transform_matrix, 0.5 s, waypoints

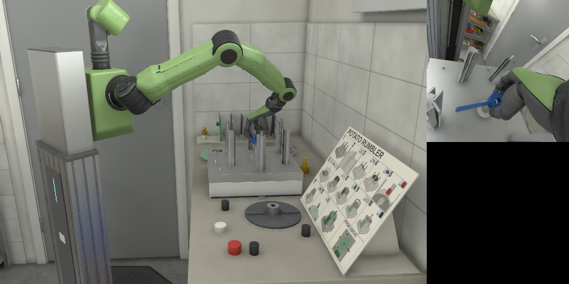R 470 -363 931, 0 0 -100, -16 99 0, 31, tips 15 23 124, 24 68 125, 7 70 125, -10 44 56. Base. Camera -611 -1277 1360, 65 70 -30, 73 -69 -2
matrix: -0.987 -0.163 -0.004 0.470 -0.163 0.987 -0.004 -0.363 0.005 -0.003 -1.000 0.931; gripper: 0.031; thumb: 0.015 0.023 0.124; index: 0.024 0.068 0.125; middle: 0.007 0.070 0.125; ring: -0.010 0.044 0.056
base: 0.000 0.000 0.000

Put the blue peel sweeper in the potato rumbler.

matrix: -0.987 -0.164 -0.005 0.470 -0.164 0.987 -0.001 -0.363 0.005 -0.001 -1.000 0.918; gripper: 0.016; thumb: 0.017 0.049 0.117; index: 0.022 0.056 0.122; middle: 0.006 0.056 0.120
